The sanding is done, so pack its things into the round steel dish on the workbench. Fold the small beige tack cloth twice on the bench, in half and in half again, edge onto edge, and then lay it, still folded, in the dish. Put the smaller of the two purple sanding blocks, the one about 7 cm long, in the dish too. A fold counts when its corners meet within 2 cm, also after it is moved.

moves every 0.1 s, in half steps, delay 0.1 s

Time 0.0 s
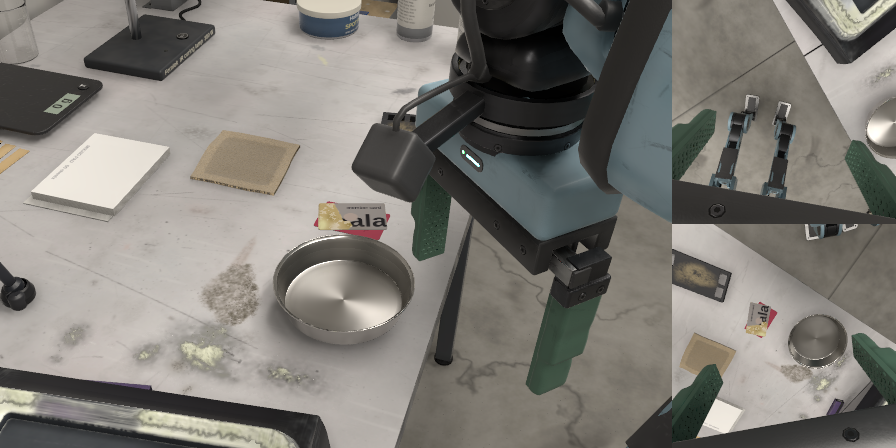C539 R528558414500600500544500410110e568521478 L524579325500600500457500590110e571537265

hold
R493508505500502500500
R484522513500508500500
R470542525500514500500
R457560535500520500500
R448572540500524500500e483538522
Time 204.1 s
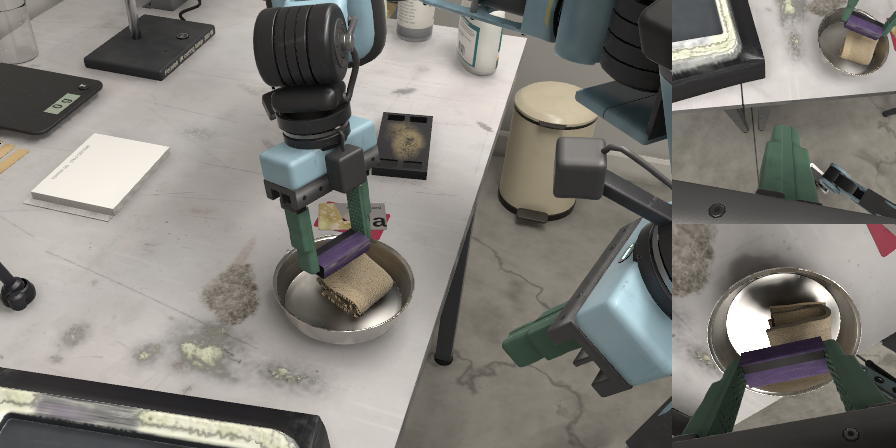C539 R502623390515598486569500572065e519574470 L532592329455582535561500579000e579574241

R503500500500466500500e492494491
R503500500500464500500
R501498498500464500500
R500498500500464500500
R502500501500464500500
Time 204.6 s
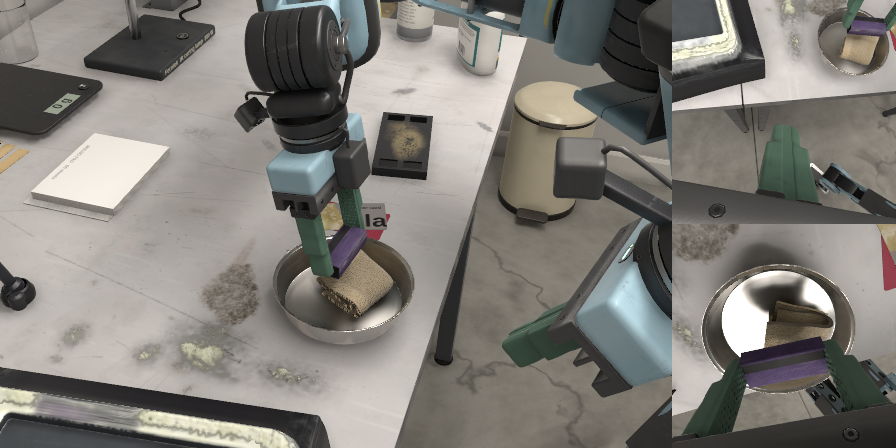C539 R503623389519598491541500591065e516573467 L532592329455582535561500579000e579574241

R503500500500466500500
R503500500500466500500
R501500498500464500500
R502500501500464500500
R502500501500466500500
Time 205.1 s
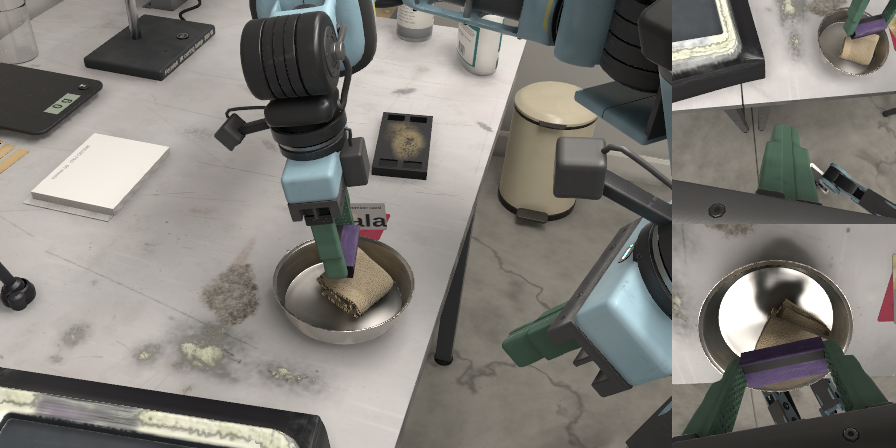C539 R503623389521598498508500600065e514574464 L532592329455582535561500579000e579574241

R502498501500464500500
R501498498500464500500e491494488
R501500498500466500500
R500500500502466501500
R500498500500464500500
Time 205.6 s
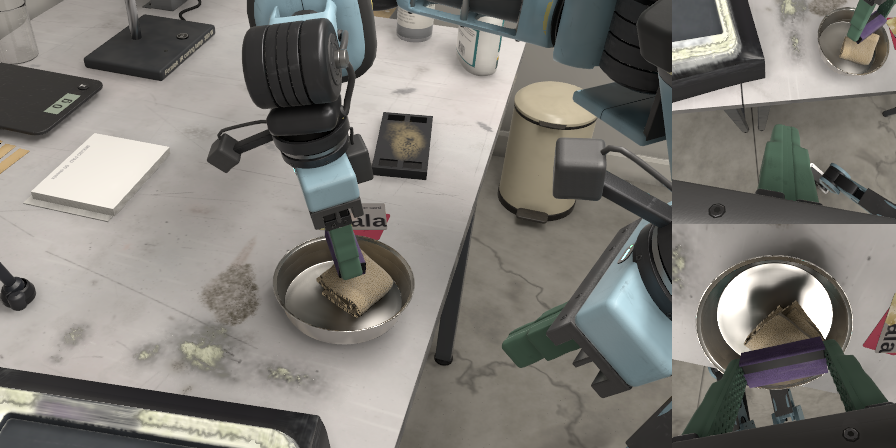C539 R504623389520598504478500597065e512573461 L532592329455582535561500579000e579574241

R500500500500464500500
R500500500500466500500
R501498498500466500500
R501498498500470500500
R500500500500482500500
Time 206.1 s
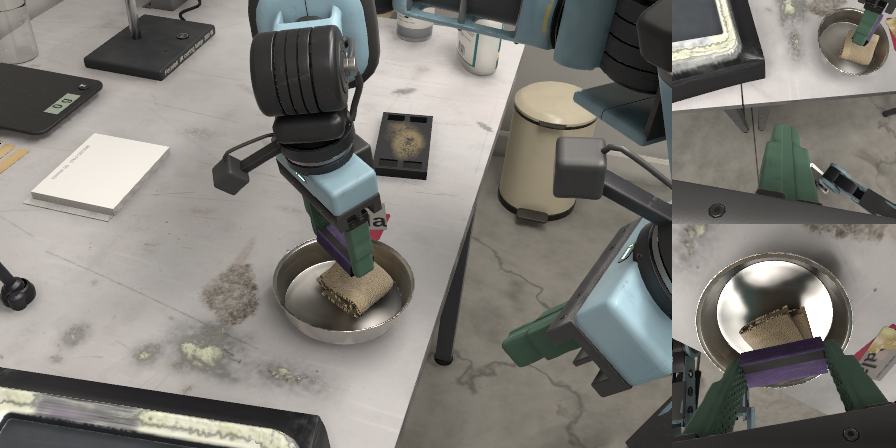C539 R504622389517598511444500583065e510573458 L532592329455582535561500579000e579574241

hold
hold
R500514497
R498526496
R498532496e498504496
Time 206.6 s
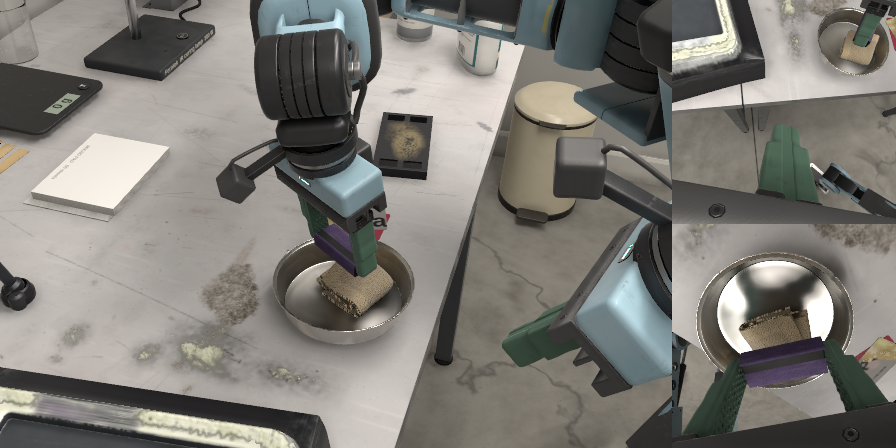C539 R504623389516598513437500578065e510574457 L532592329455582535561500579000e579574241

R498530496
R500524497
R500520500
R500514503
R499510504
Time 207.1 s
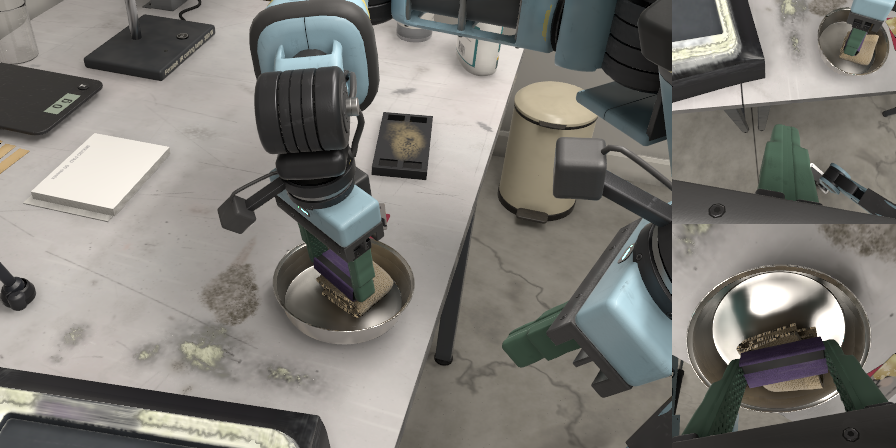C539 R503631388516598513437500578065e509576457 L532592329455582535561500579000e579574241

R499506504
R500506503
R499506502
R500506500
hold
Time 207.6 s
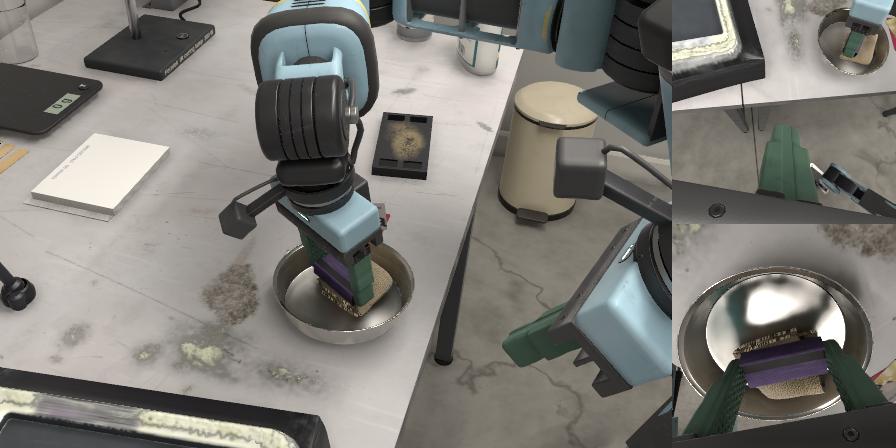C539 R503633389516598513438500578065e510577457 L532592329455582535561500579000e579574241

hold
hold
R500500500500498500510
R500500500500498500507
hold
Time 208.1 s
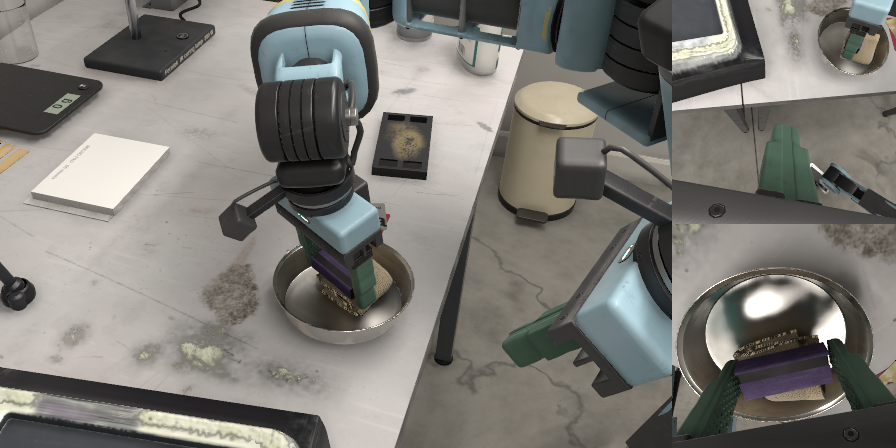C539 R503633389516598513437500578071e510577457 L532592329455582535561500579000e579574241

hold
R500498500500500500507
hold
hold
hold
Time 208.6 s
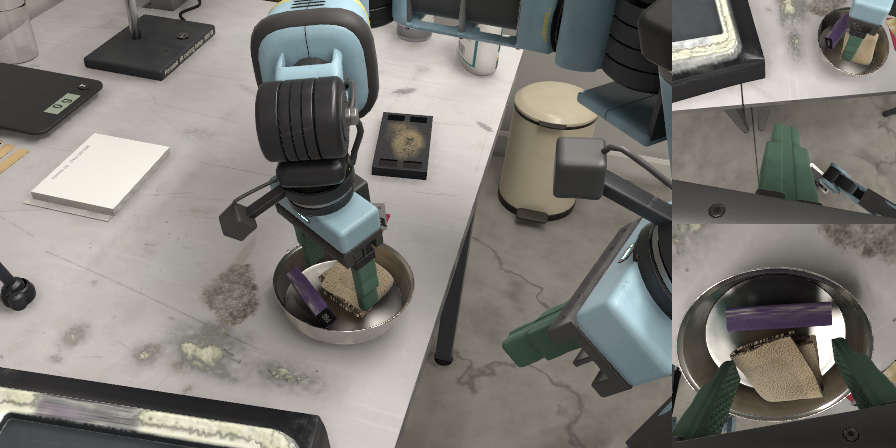C539 R503633389516598513437500578079e510577457 L532592329455582535561500579000e579574241

R500494500
R498482499
R497468498500500500503
R495458496
R495458496
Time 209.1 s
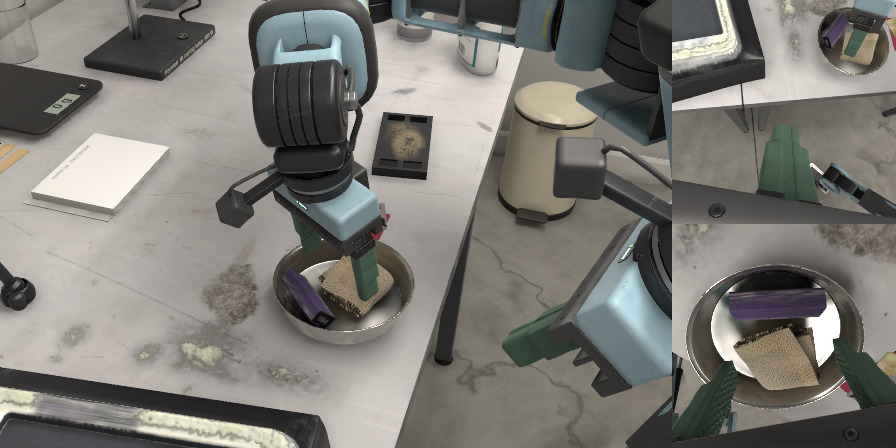C539 R503628389516598513437500578082e510575457 L532592329455582535561500579000e579574241

R495466496
R498478499
hold
R500498500
hold
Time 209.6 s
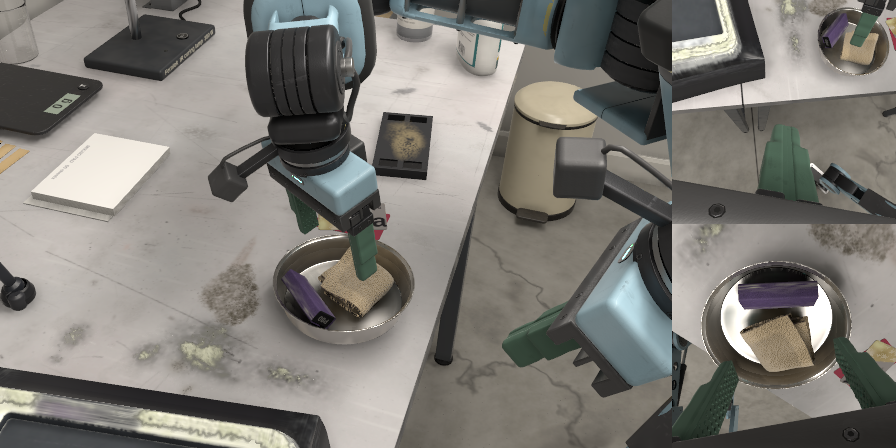C539 R502621388516598513437500578082e509573456 L532592329455582535561500579000e579574241

hold
R503512500
R507528498
R510540497
R510546497
R507544498
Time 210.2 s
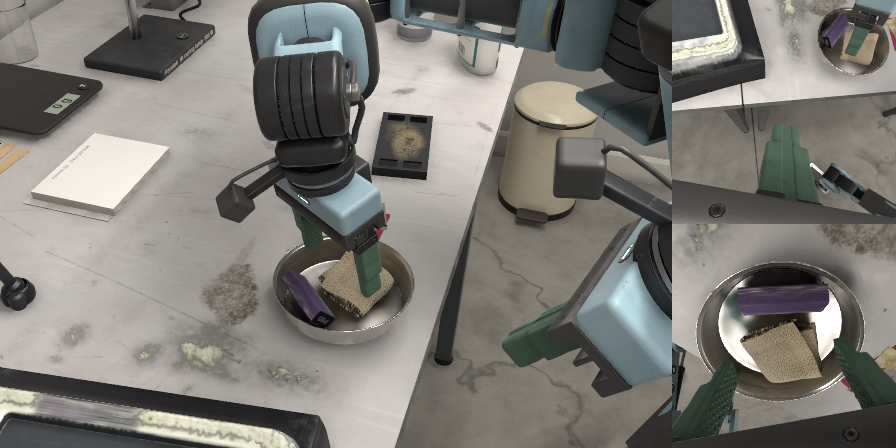C539 R504628388516598513437500578082e509575456 L532592329455582535561500579000e579574241

R503540500e500508500
R500534500
R500526500
R502516501
hold
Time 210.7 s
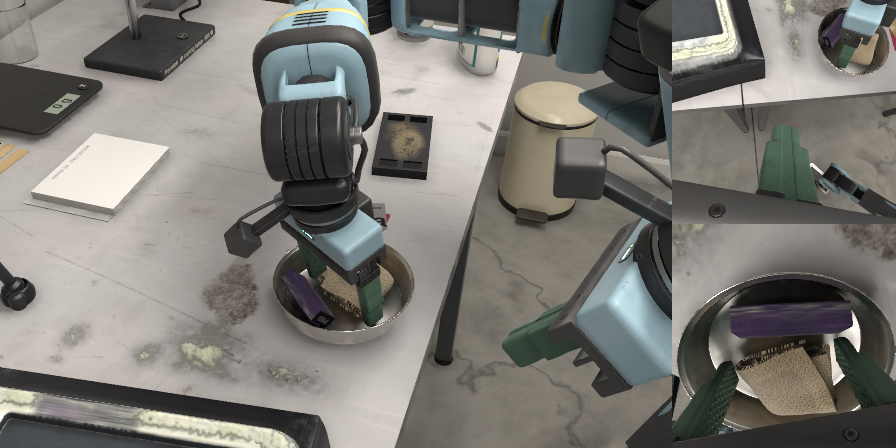C539 R504637388516598513437500578082e509578456 L532592329455582535561500579000e579574241

R500500500
R500498500500500500492
R500500500
hold
hold
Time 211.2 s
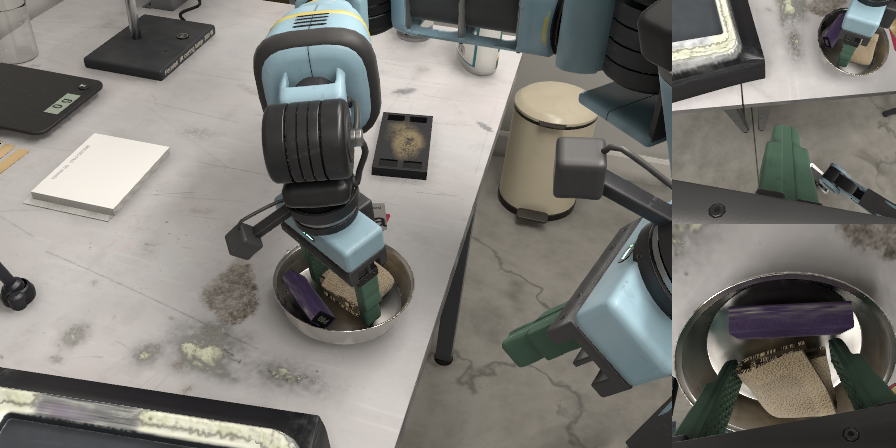C539 R504638388516598513437500578074e509578456 L532592329455582535561500579000e579574241

R498500499500500500490
R498500499500500500490
R500500500
hold
R500500500500500500494
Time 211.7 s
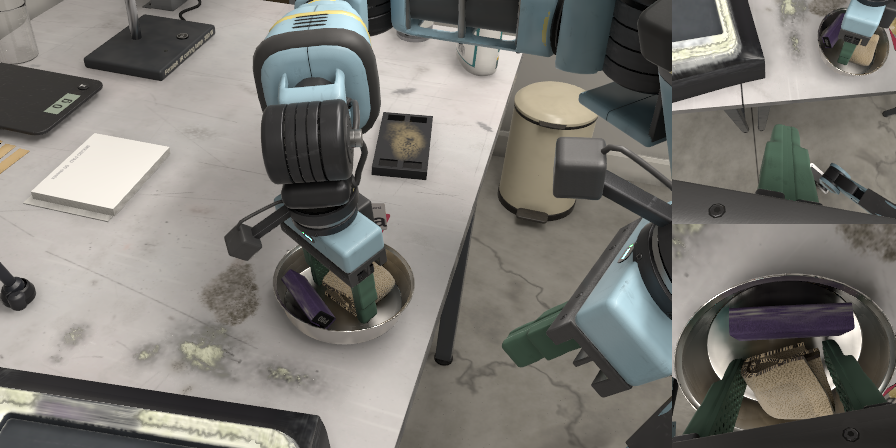C539 R504638388516598513437500578064e509579456 L532592329455582535561500579000e579574241

R500500500
hold
hold
R500500500500500500497
hold
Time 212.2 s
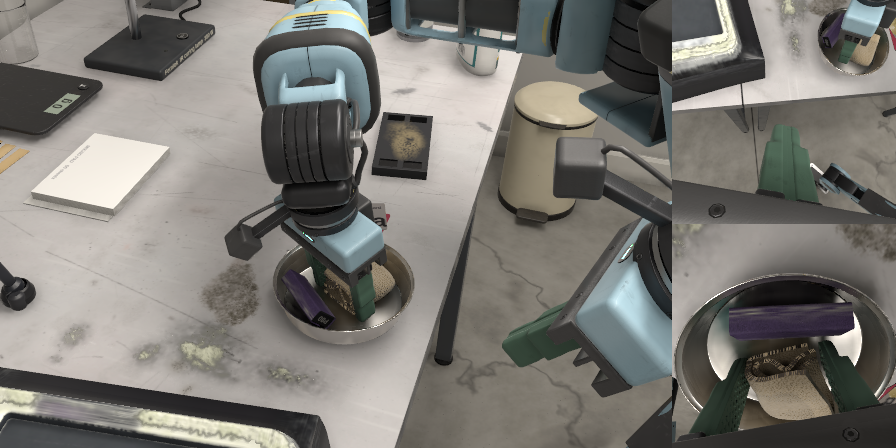C539 R504638388516598513437500578055e509579456 L532592329455582535561500579000e579574241

hold
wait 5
R499500502500500500504
R498500503500500500508
R498500503
R498500503500500500504
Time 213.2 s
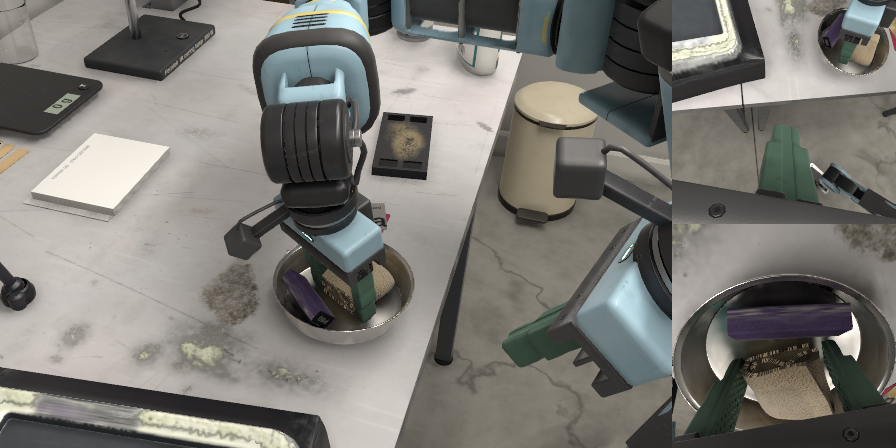C539 R504638388516598513437500577063e509579456 L532592329455582535561500579000e579574241

R498500503
R498500503500500500504
hold
R500500500500500500504
hold
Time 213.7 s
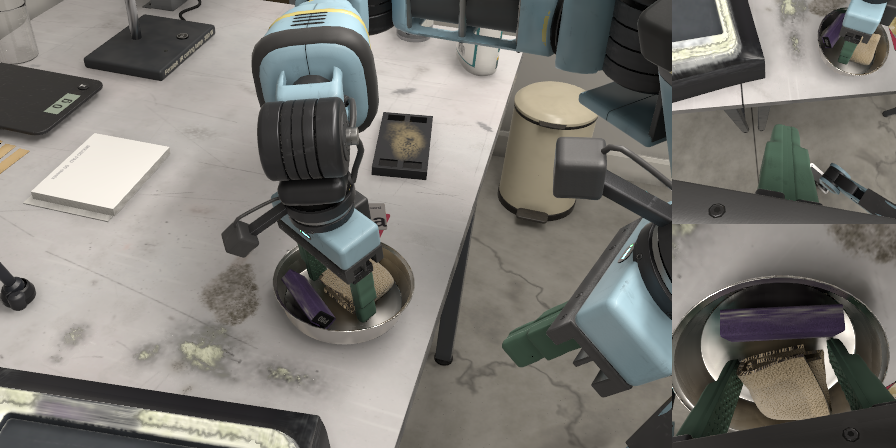C539 R503638389516598513437500578071e509579457 L532592329455582535561500579000e579574241

R501500498500500500506
hold
R501498498
R501486498
R498470499
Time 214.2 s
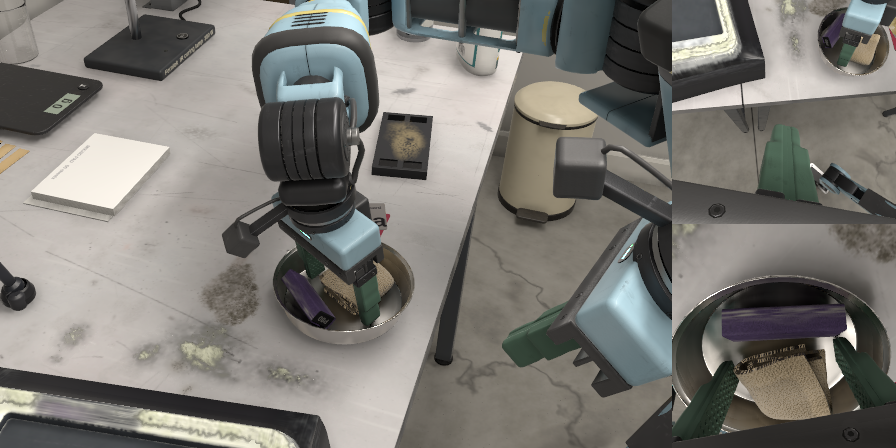C539 R504638388516598513437500578081e509578456 L532592329455582535561500579000e579574241

R498456499
R498448499500502500503
R498452499
R498464499
R498482499
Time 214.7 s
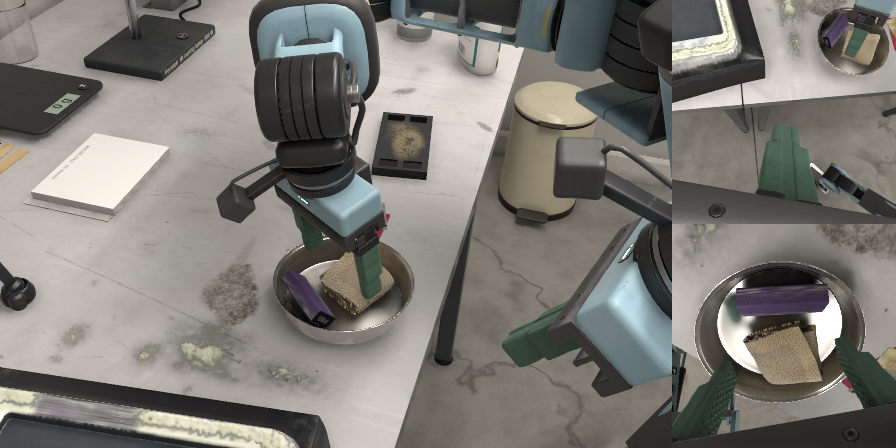C539 R503626388516598513437500578084e509575456 L532592329455582535561500579000e579574241

hold
R500500500
hold
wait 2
R496506499506506492497
R491514495511512483496
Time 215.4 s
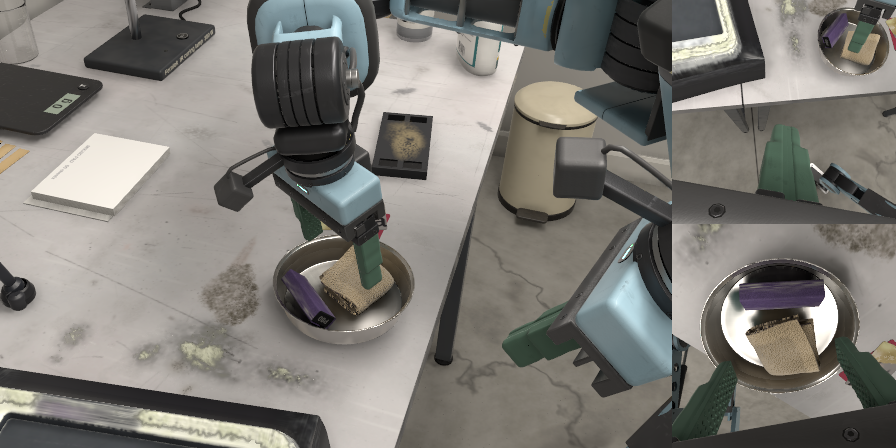C539 R503624388517598513438500578084e509574456 L532592329455582535561500579000e579574241

R488520493512516479500
R487520494515518478497e485504470
R487518494516520477500
R488518493516520477500
R489518494513516480500
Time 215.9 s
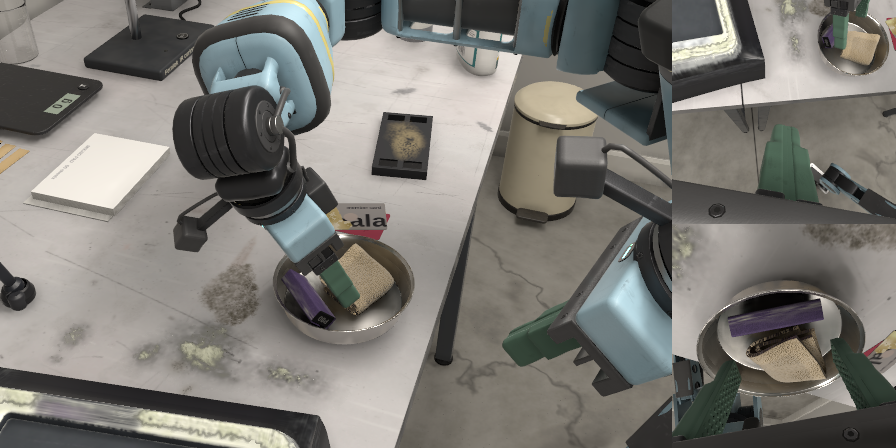C539 R500629386540589521452501588077e505576448 L532592330455582535561500579000e579574241

R490514497511514483500e490504474
R494508498506508489500e494496482
R497502498502502497497
R500500500500500500497
hold
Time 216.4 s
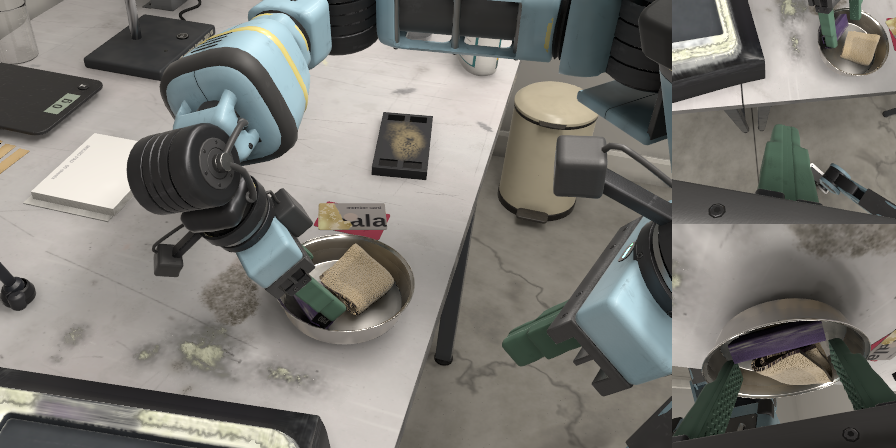C539 R498631385551583523459500591074e503577442 L532592329455582535561500579000e579574241

hold
hold
R498506499
R498516499500498500500
R500520500500496500500
R500518500500496500500
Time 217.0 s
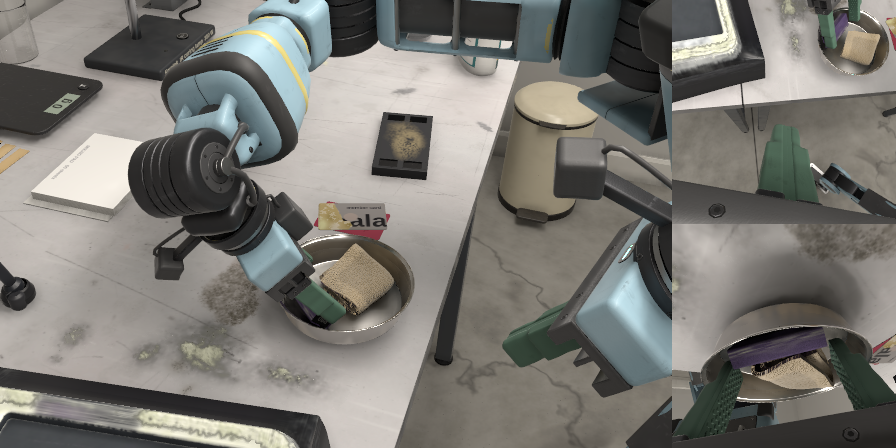C539 R498633385551583523459500591074e503578441 L532592329455582535561500579000e579574241

hold
hold
R500500500500500500496
hold
R500500500500500500494
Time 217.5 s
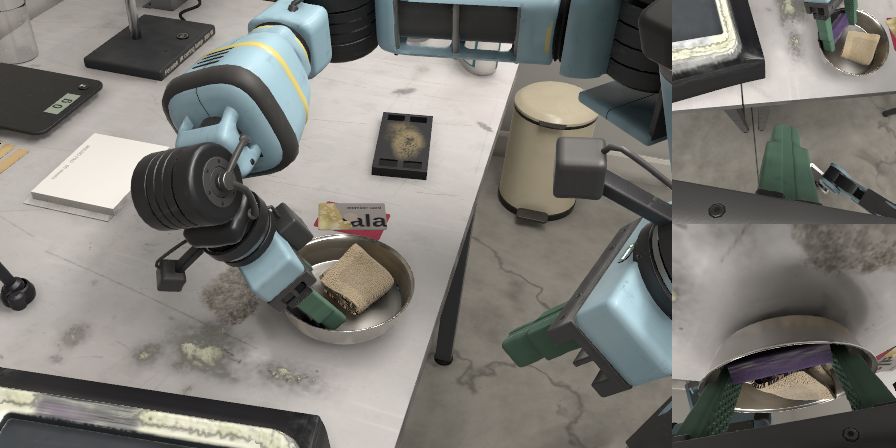C539 R498635385551583524457500590070e502579441 L532592329455582535561500579000e579574241

hold
R500500500500500500490
R500500500500500500490
hold
R500498500
R500496500
